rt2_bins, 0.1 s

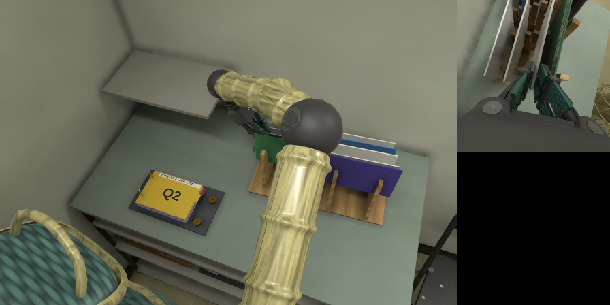R 814 7 241, 3 -52 -85, -100 -6 0, 12. Base. Camera 91 -293 1213, 51 31 -80, 39 -92 -11

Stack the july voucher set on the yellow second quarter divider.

0 128 128 128 128 128 128 255 128 128 128
